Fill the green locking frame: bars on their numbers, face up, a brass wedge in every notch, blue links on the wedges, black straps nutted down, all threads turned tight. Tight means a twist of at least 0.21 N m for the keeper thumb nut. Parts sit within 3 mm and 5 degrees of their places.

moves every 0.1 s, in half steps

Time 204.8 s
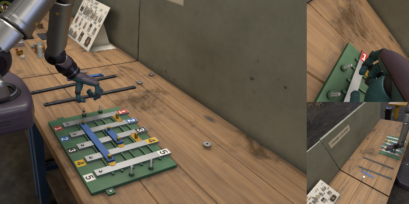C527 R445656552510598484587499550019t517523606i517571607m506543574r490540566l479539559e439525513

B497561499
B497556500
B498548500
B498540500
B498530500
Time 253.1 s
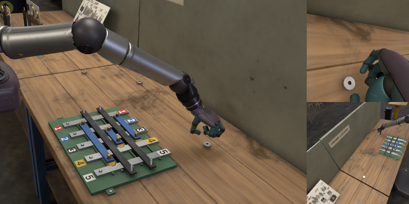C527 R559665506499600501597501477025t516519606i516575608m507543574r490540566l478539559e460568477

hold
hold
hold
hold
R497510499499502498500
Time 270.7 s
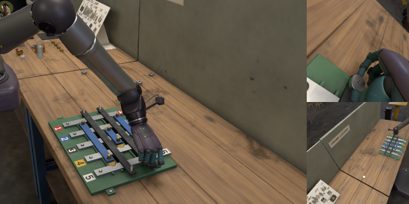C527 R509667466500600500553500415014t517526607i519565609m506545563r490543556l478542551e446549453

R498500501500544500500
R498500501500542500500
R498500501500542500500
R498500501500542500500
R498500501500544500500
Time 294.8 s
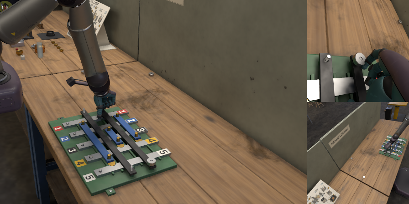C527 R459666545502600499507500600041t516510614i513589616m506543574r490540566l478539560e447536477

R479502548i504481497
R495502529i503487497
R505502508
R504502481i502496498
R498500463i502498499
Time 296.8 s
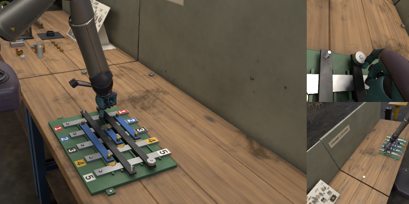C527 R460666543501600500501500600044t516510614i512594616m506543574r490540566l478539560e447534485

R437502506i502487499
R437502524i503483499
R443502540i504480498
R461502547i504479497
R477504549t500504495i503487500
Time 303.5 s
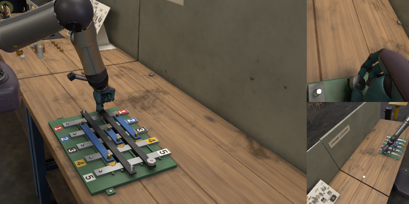C527 R457667557499600500515500599014t516526607i517565608m506544567r490540559l479539554e453550470

R499500498502542499500
R499500498501544497500m500500497r500501498l500501498
R499500498502544499500
R500500500500544500500e494594461
R500500500500544500500m500501499r499501499l500501499
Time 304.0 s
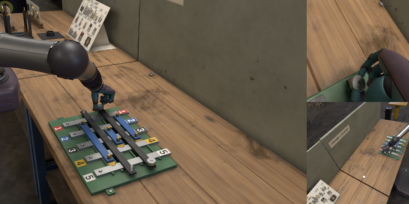C527 R457667557500600500544500590014t516526607i517565608m506544564r490541557l478541552e453577451

R499500498500544500500
R499500498499544498500
R499500498500544500500m500501499r500502499e501560504
R499498498500544500500
R499500498500544500500
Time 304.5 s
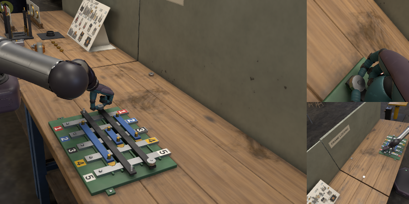C527 R457667557500600500567500574014t516526607i518565608m506545563r490543556l478542551e452590450

R499500498499544498500e507548522
R499500498499542498500
R499500498500542500500
R499500498500542500500e509538535
R499500498500544500500
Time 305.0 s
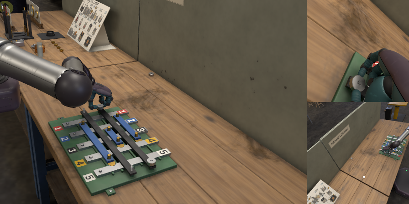C527 R457667556500600501588500548014t515526607i518565608m506545562r490543556l478542551e454598455

R499500498500544500500
R499500498500544500500e510534544
R499500498499540498500
R499500498499530498500
R499500498500522500500
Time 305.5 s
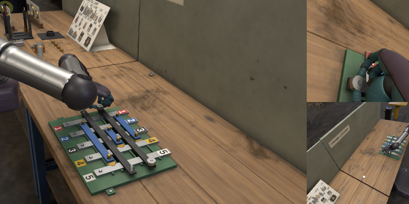C527 R457667556500600501597499523014t514526607i518565609m506545562r490543556l478542551e456605463

R499500498500516500500
R499500498500516500500
R499500498498514501500e501514516
R499500498498516501500
R501500497500516500500
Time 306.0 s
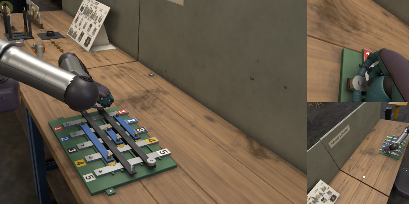C527 R457667556500600500599500513014t514526607i518565609m506545562r490543556l478542551e456607466

R501500497500516500500
R499500498500514500500t506519491
R499500498500514500500
R499500498500514500500
R499500498500516500500
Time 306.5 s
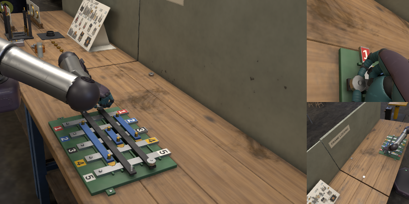C527 R457667556500600500600500504014t514526607i518565609m506545562r490543556l478542551e457609469

R499500498500516500500e498518516
R499500498500516500500
R499500498500516500500
R499500498500516500500
R499500498500516500500e505498518
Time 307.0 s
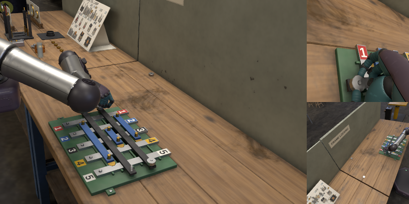C527 R457667556500600500600500492014t515526607i518565608m506545562r490543556l478542551e457612471

R499500498500514500500
R499500498500514500500e509484521
R499500498500516500500
R499500498500516500500e507488522
R499500498500516500500
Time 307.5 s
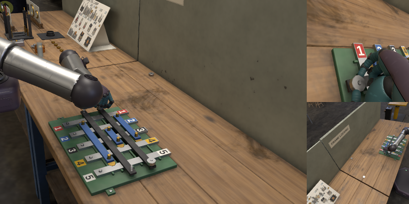C527 R457667556500600500598500482014t515526607i518565608m506545562r490543556l478542551e458610475

R499500498500514500500e506490520
R499500498500520500500e508488523
R499500498500528500500e510482534
R499500498498532501500e510482537
R499500498500528500500
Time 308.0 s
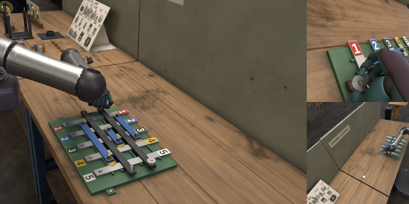C527 R457667556500600500594500466014t515526607i518565608m506545562r490543556l478542551e460607480

R499500498500522500500e505490523
R499500498500518500500t506519491
R499500498500516500500e505488518
R499500498500516500500
R499500498500516500500e504490514
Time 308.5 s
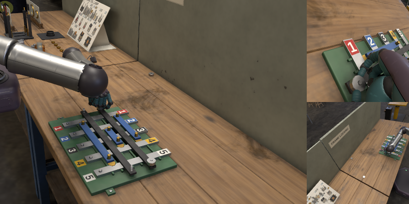C527 R456667556501600500590500455014t514526607i518565608m506545562r490543556l478542551e461605484

R499500498500516500500
R499498498500496500500e499502496
Re498502494
hold
hold
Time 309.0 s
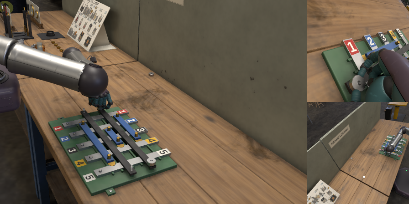C527 R456667556500600500590500456014t516526607i518565609m506545562r490543556l478542551e461605484

hold
R499500498500514500500e502496513
R499500498500528500500e505486526
R499500498498540501500e507480536
R499500498498542501500t507519491e506476539
R499500498500544500500e505476537
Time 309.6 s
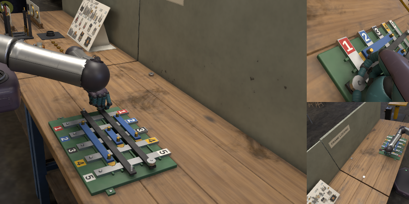C527 R456667556500600500581500442014t514526607i518565608m506545562r490543556l478542551e462602489

R499500498500542500500e505476533
R500500500500530500500
hold
hold
hold
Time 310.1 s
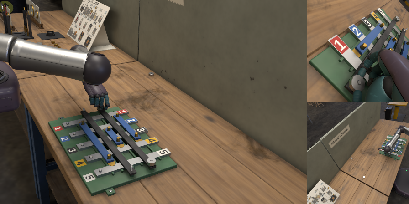C527 R456667556500600500570500428014t513526607i518565608m506545562r490543556l478542551e462599493

R499498498500500500500t510519491i503482490
hold
hold
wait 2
Rt506513495i500487493
Rt502503499i500497499
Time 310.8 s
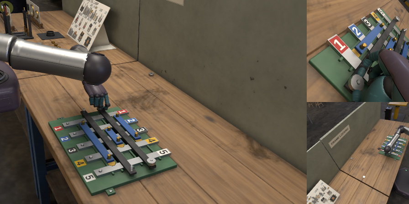C527 R456667556500600500570500428014t514526607i519565609m506545562r490543556l478542551e462598493

Rt500498500i500501500
Rt500496500i501504500
R500500500t500494501i501505500
hold
Rt501499500i500504500m500499502r500499501l500499501
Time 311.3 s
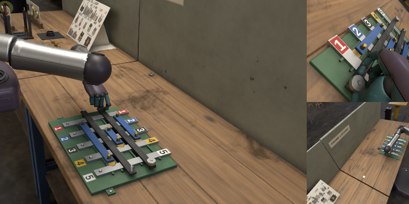C527 R456667556500600500570500428022t514521608i520570609m506545562r490543556l478542551e462598493

Rt501502499i498502500m500499505r500499502l500499504
Rt502502498i498501499m500499506r500498506l500499503
Ri498500499m500500506r500499504l501498506
Rt502501499m500500506r500498506l501500503
Rm500500505r500499505l500501503
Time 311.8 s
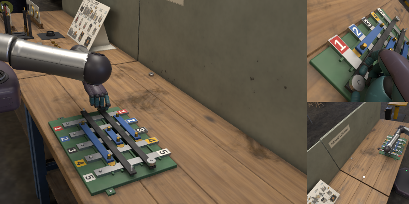C527 R456667556500600500570500428020t516522606i517571608m506544570r490541562l478539557e462599493

Rm500499504l500500502
Rl501499502
R499498498r500500501
R500490500
R501478502502502499500e503474505
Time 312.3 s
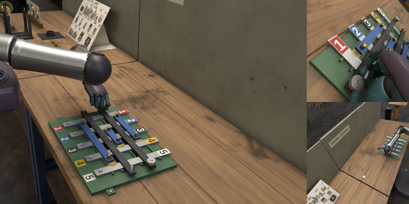C527 R456667556500600500569500428019t517523606i517571608m506543574r490540566l479539559e462598493

R495468515502496499500e505458518
R490466533502486499500t499497500i499502500e506436534
R478474562500470500500t499496500i499503500e499420572
R468484590500456500500t500496500e491400599
R460492617500444500500t500498500e475390629
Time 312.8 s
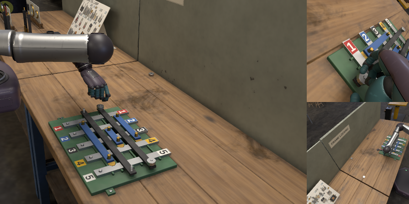C527 R453662567500600500581500441024t516520606i516574608m506543574r490540566l479539559e463585502

R455496635500434500500e466412627
R451496644500430500500e461446619
R449498648501428502500e463482601
R449498648501428502500e464500588
R449498648501428502500e463504582
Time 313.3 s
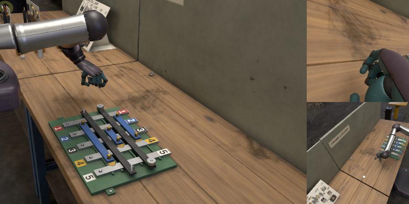C527 R443662598500600499599500487025t516519606i516574608m506543574r490540566l479539559e456574527

R449498648502426499500e461504576
R449498648502426499500e461510571
R451498647502426499500
R451498647503428501500
R451498647503428501500
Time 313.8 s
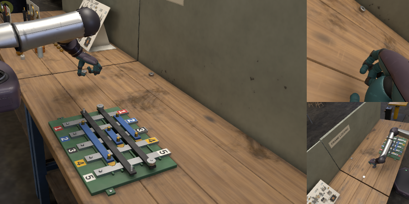C527 R433661629500600499592500538025t516519606i516574608m506543574r490540566l479539559e447575542

R451498647503428501500e458528556
R452498646503428501500
R453500643503428501500
R457506628503436501500
R464516610504444499500
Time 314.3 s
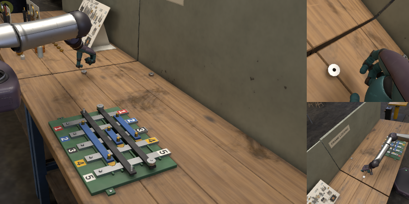C527 R424662659500600499563501578025t516519606i516574608m506543574r490540566l479539559e437581555

R474522577503460501500
R486524548503474501500
R494518523
hold
hold
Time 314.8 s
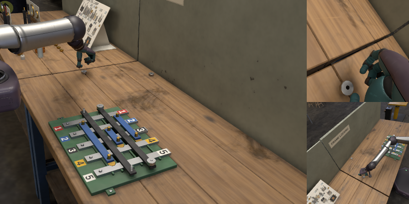C527 R421666668500600500550500587025t516519606i516574608m506543574r490540566l479539559e431587561

R501500497
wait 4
R499496496
hold
hold
hold
R498510497500498500500
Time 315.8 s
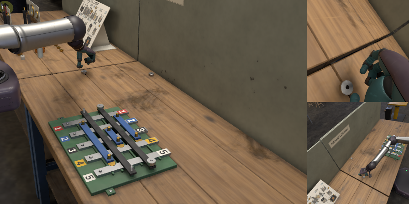C527 R421666668500600500550500587025t516519606i516574608m506543574r490540566l479539559e431587560

R497524495
R495542496
R496548498502498499500
R498544497e492532503
R499534496e496530501
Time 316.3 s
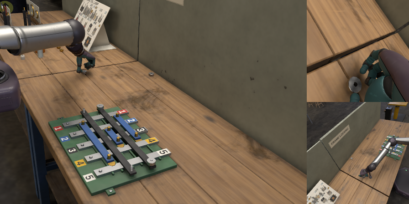C527 R421674668500600500549500587025t516519606i516574608m506543574r490540566l479539559e430591561

Re497520502
hold
R499500498
R499498498t501504500i501495500
hold
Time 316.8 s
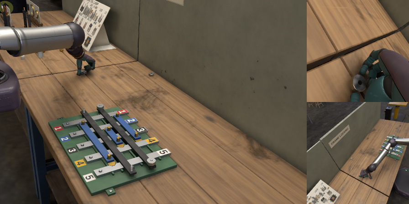C527 R420676668500600500549500587022t517521606i517572608m506543574r490540566l479539559e430593561

Ri501495500
Rt500502500i500495500
Rt500503500i500495500
Ri500495500
Ri500495500
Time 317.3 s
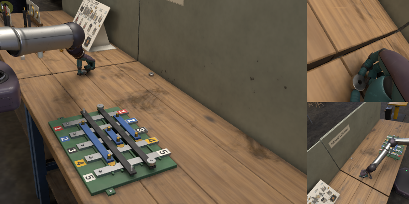C527 R421676668500600500549500587015t517524607i517566608m506543574r490540566l479539559e430593561

Rt500500499i500498499
Rt500503499i501497498m500500498r500500498l500500498
Rt500505498i501495497m500500497r500500497
Rm500500497l501500497
Rt501506498i501493497m500500497r500500497
